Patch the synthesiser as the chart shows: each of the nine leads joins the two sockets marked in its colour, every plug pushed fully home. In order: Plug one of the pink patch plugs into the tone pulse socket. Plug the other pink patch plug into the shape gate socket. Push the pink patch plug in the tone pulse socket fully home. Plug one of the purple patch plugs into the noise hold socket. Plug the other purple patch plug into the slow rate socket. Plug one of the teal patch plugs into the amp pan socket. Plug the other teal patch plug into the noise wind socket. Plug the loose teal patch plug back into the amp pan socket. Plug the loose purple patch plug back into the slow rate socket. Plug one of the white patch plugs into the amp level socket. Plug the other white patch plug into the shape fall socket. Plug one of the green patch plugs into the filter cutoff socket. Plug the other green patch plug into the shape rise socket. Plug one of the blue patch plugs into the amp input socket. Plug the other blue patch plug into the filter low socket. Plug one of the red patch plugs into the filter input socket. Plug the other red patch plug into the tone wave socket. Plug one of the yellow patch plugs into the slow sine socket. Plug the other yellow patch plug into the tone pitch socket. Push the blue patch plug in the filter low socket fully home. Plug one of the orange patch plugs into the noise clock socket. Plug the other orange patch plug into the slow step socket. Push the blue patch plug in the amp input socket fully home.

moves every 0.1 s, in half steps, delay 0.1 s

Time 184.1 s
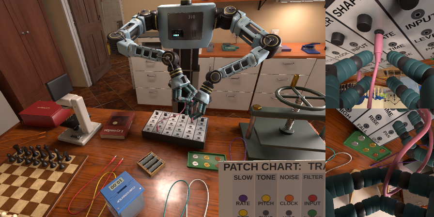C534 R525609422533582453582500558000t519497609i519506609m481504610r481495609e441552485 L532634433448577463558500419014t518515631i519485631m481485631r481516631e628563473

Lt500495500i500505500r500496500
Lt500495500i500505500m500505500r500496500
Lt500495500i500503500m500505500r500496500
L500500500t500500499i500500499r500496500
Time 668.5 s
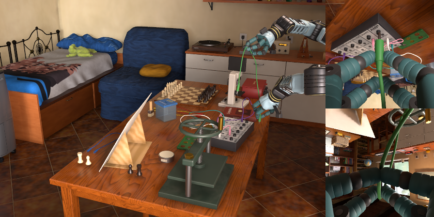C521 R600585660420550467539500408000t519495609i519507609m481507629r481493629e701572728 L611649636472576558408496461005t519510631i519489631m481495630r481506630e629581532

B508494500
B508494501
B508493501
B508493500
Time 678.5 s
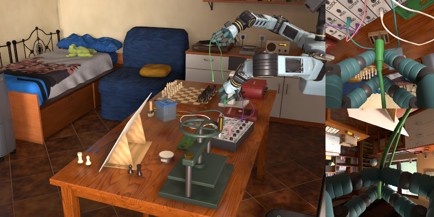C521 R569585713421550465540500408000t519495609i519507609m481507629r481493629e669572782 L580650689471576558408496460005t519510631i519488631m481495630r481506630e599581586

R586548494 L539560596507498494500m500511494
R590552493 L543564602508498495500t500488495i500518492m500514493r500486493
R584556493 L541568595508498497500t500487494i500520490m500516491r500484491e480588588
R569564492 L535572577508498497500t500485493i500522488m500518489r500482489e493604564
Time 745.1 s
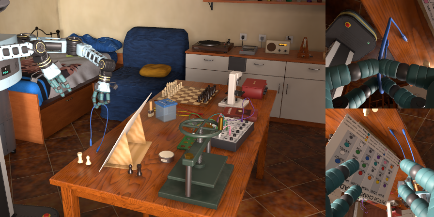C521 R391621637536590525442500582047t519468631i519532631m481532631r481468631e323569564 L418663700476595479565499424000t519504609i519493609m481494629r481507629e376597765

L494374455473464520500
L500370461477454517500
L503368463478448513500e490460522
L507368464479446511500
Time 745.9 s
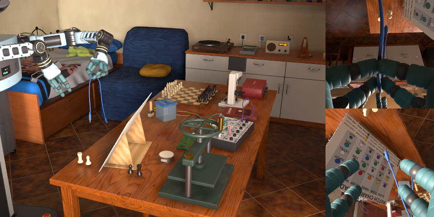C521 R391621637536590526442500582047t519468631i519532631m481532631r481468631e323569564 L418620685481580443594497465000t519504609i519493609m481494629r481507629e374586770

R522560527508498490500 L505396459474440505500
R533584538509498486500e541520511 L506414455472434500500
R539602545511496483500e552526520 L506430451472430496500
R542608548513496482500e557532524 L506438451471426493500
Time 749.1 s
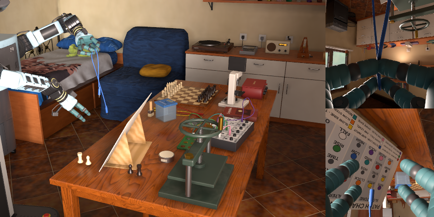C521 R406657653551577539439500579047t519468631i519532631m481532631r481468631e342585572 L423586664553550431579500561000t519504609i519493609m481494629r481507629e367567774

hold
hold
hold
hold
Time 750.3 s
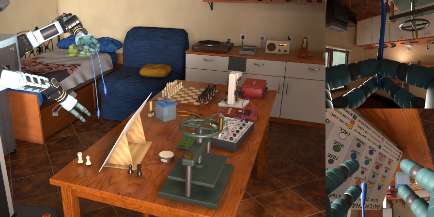C521 R406657653551577539439500579047t519468631i519532631m481532631r481468631e342585572 L423586664553550431579500561000t519504609i519493609m481494629r481507629e367567774

hold
hold
hold
hold
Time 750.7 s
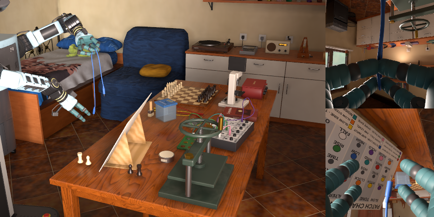C521 R406657653551577539439500579047t519468631i519532631m481532631r481468631e342585572 L423586664553550431579500561000t519504609i519493609m481494629r481507629e367567774

hold
hold
hold
hold
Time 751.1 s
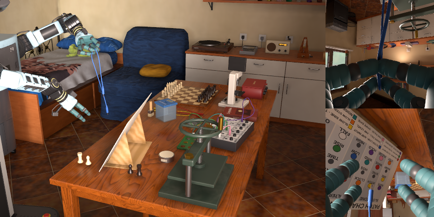C521 R406657653551577539439500579047t519468631i519532631m481532631r481468631e342585572 L423586664553550431579500561000t519504609i519493609m481494629r481507629e367567774

hold
hold
hold
hold
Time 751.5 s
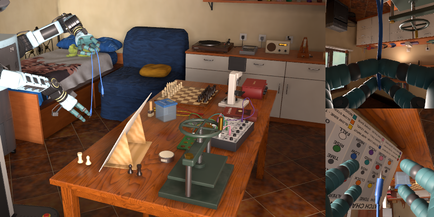C521 R406657653551577539439500579047t519468631i519532631m481532631r481468631e342585572 L423586664553550431579500561000t519504609i519493609m481494629r481507629e367567774

hold
hold
hold
hold
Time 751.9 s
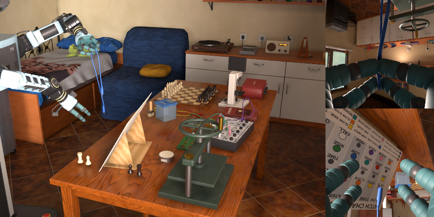C521 R406657653551577539439500579047t519468631i519532631m481532631r481468631e342585572 L423586664553550431579500561000t519504609i519493609m481494629r481507629e367567774

hold
hold
hold
hold
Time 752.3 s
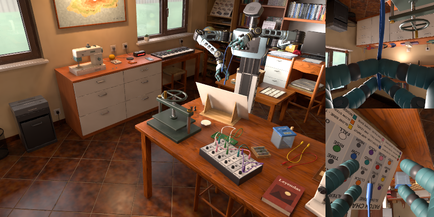C529 R632687721512577437598500518047t519468631i519532631m481532631r481468631e589614816 L635615701415550484519500402000t519504609i519493609m481494629r481507629e757596702

hold
hold
hold
hold
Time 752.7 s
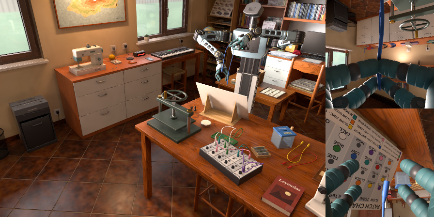C529 R632687721512577437598500518047t519468631i519532631m481532631r481468631e589614816 L635615701415550484519500402000t519504609i519493609m481494629r481507629e757596702

hold
hold
hold
hold
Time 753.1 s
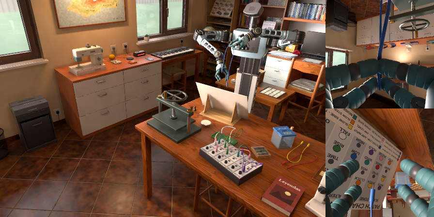C529 R632687721512577437598500518047t519468631i519532631m481532631r481468631e589614816 L635615701415550484519500402000t519504609i519493609m481494629r481507629e757596702

hold
hold
hold
hold
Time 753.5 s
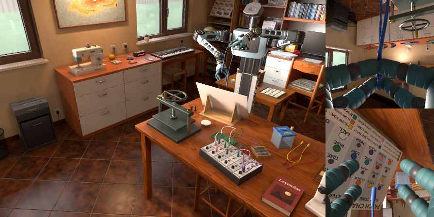C529 R632687721512577437598500518047t519468631i519532631m481532631r481468631e589614816 L635615701415550484519500402000t519504609i519493609m481494629r481507629e757596702

hold
hold
hold
hold
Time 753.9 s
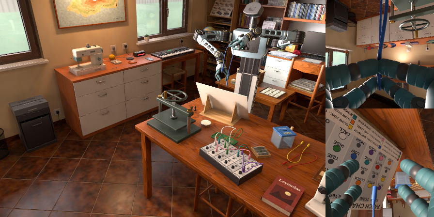C529 R632687721512577437598500518047t519468631i519532631m481532631r481468631e589614816 L635615701415550484519500402000t519504609i519493609m481494629r481507629e757596702

hold
hold
hold
hold
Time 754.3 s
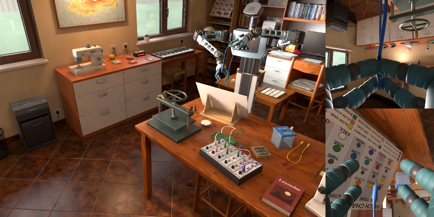C529 R632687721512577437598500518047t519468631i519532631m481532631r481468631e589614816 L635615701415550484519500402000t519504609i519493609m481494629r481507629e757596702

hold
hold
hold
hold
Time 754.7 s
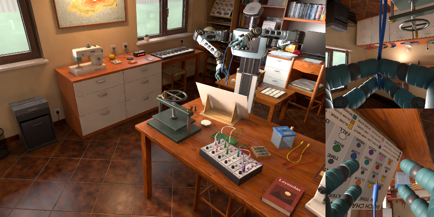C529 R632687721512577437598500518047t519468631i519532631m481532631r481468631e589614816 L635615701415550484519500402000t519504609i519493609m481494629r481507629e757596702

hold
hold
hold
hold
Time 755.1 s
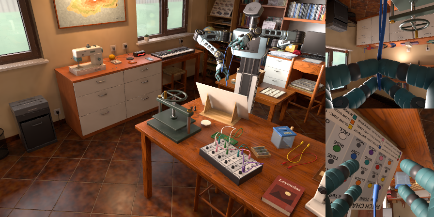C529 R632687721512577437598500518047t519468631i519532631m481532631r481468631e589614816 L635615701415550484519500402000t519504609i519493609m481494629r481507629e757596702

hold
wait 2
R502490478501500494500t500505500i500493500m500493500r500507500
R499482454503500488500i500490500m500490500r500510500
R499474434504500483500t500505500i500495500m500495500r500505500
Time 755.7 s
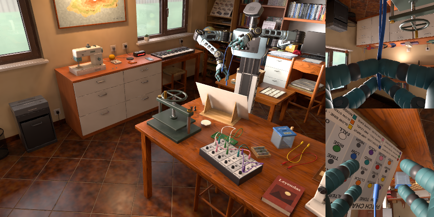C529 R632687720512577437598500519046t519469631i519531631m481531631r481469631e589614815 L635615701415550484519500402000t519504609i519493609m481494629r481507629e757596702

R500474430502500484500t500506500i500495500m500495500r500505500
R505478431501500488500t500504499i500495499m500495499r500505499
R507486437501500492500t500513496i500481494m500480494r500520494e523494449
R510492441t500505498i500493498m500493498r500507498
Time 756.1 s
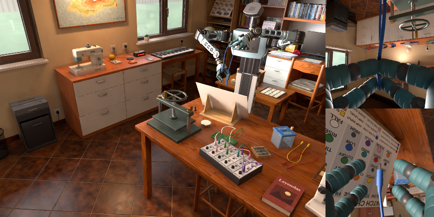C529 R632683709519577439598490519031t519476631i519523631m481523631r481477631e592611807 L635616701415550484519500402000t519504609i519493609m481494629r481507629e757596702

R510494443t500499501i500503501m500503501r500496501
R511496451m500509503r500491503
R510498463
R506500479i500503501
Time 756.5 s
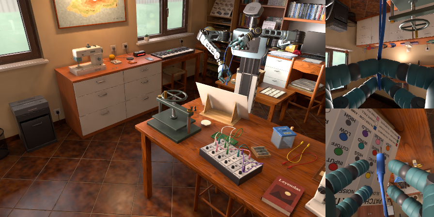C529 R634682698521577439598488519023t519479631i519519630m481519630r481481630e596612799 L635615701415550484519500402000t519504609i519493609m481494629r481507629e757596702

hold
hold
hold
hold
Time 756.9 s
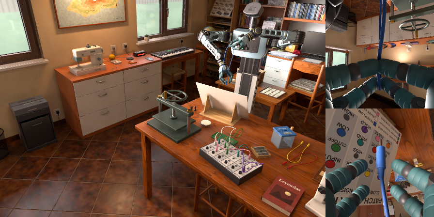C529 R634682695521576439598488519027t519478631i519522631m481521631r481479631e598613796 L635615701415550484519500402000t519504609i519493609m481494629r481507629e757596702

hold
R501500508
R501500512
R501500512
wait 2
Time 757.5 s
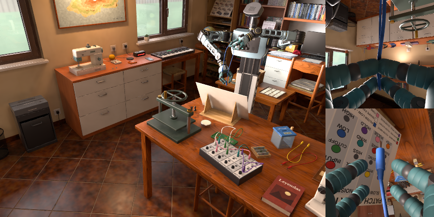C529 R634682697521576439598488519027t519478631i519522631m481521631r481479631e597612797 L635615701415550484519500402000t519504609i519493609m481494629r481507629e757596702

hold
Rt500505500i500496500m500495500r500505500
hold
Rt500505500i500496500m500495500r500505500
Rt500505500i500496500m500495500r500505500
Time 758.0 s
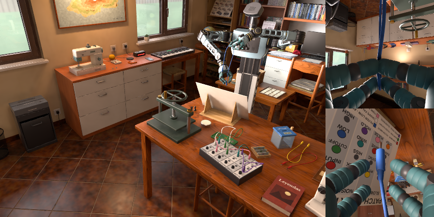C529 R634683697521576439598488519021t519482631i519519631m481518631r481482631e597612797 L635615701415550484519500402000t519504609i519493609m481494629r481507629e757596702

Rt500505500i500496500m500495500r500505500
Rt500505500i500496500m500495500r500505500
Rt500505500i500496500m500495500r500505500
Rt500505500i500496500m500495500r500505500
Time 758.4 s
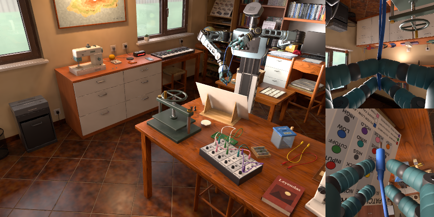C529 R634683697521576439598488519011t519488631i519515631m481513631r481487631e597612797 L635615701415550484519500402000t519504609i519493609m481494629r481507629e757596702

Rt500501500i500501500m500495500r500505500
Rt500499500m500495500r500505500
Rt500502499i500498499m500499500r500501500
Rt500508497i500488496m500492496r500508496
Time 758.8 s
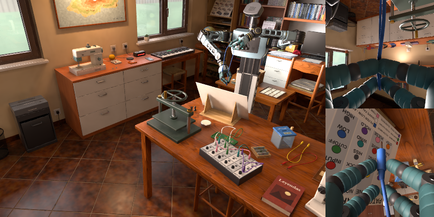C529 R634683697521576439598488519010t519489632i519515631m481508631r481492631e597612797 L635615701415550484519500402000t519504609i519493609m481494629r481507629e757596702

Rt500514494i500480492m500483491r500517491
Rt500517492i500475488m500478487r500522487
Rr500520488
Rr500520488
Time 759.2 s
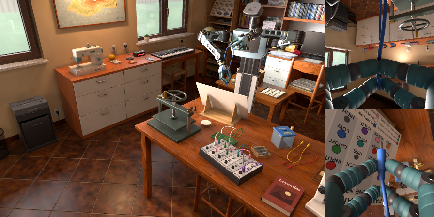C529 R634683697521576439598488519005t519492631i519513631m481505630r481495630e597612797 L635615701415550484519500402000t519504609i519493609m481494629r481507629e757596702

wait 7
R502498504
R501496508
R497490526
R493484549
R488478576e472478561
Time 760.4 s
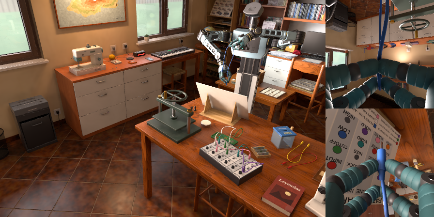C529 R634682699520576439598489518005t519492631i519513631m481505630r481495630e597612798 L635616701415550484519500402000t519504609i519493609m481494629r481507629e757596702

R484474594
R483470604
R483470604
R486474590
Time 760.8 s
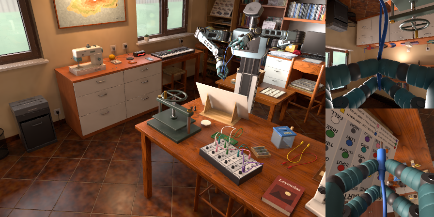C529 R631677714520576438598489518005t519492631i519513631m481505630r481495630e591608811 L635615701415550484518500402000t519504609i519493609m481494629r481507629e757596702

R490480572
R497488545
hold
hold
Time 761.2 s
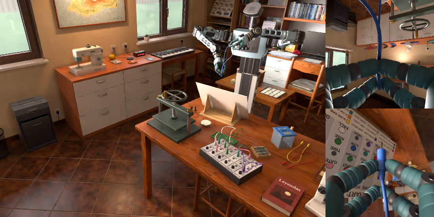C529 R629674725520576438598489518005t519492631i519513631m481505630r481495630e588608825 L635615701415550484518500402000t519504609i519493609m481494629r481507629e757596702

hold
hold
hold
Ri500475487 B499497500
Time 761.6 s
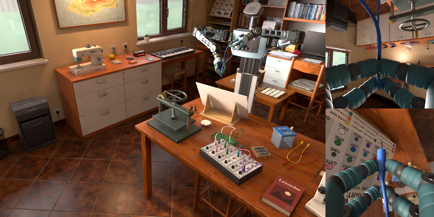C529 R629674725521576439598488518005t519492631i519513631m481505630r481495630e588608825 L635616701415550484519500402000t519504609i519493609m481494629r481507629e757596702

B497489500
B494477500
B492466501
B489456501
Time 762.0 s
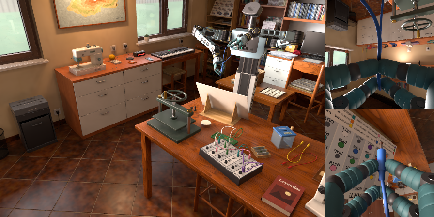C529 R626674729520577439598489519005t519492631i519513631m481505630r481495630e585608829 L632616705415550484519501402000t519504609i519493609m481494629r481507629e754596705

B487448501
B485442501
B485439501
B485440501
